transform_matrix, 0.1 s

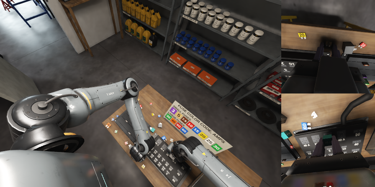R 371 -30 82, 0 0 -100, 19 -98 0, 27. L 197 80 13, 0 0 -100, -11 99 0, 30. Base. Camera 196 55 893, 26 40 -88, 84 -55 0
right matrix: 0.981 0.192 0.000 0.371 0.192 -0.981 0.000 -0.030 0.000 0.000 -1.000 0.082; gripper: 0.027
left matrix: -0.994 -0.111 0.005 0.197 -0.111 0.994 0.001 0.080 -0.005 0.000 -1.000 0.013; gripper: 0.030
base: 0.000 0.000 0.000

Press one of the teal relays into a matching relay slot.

right matrix: 0.981 0.192 -0.018 0.371 0.192 -0.981 -0.004 -0.031 -0.018 0.001 -1.000 0.081; gripper: 0.000
left matrix: -0.994 -0.111 0.005 0.197 -0.111 0.994 0.000 0.080 -0.005 0.000 -1.000 0.012
